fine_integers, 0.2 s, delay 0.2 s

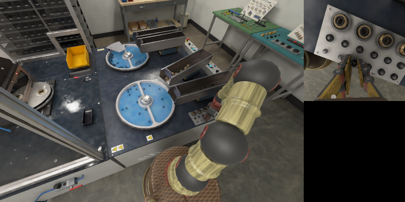R 327 -416 18, 0 0 -100, 42 -91 0, 14. Base. Camera 43 162 900, 55 -19 -81, -33 -94 0
32705,-41615,1806,-30673,-6712,65,1397,0,0,0

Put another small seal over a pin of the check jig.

32770,-41689,980,-30659,-6722,56,2246,-7,12,-1
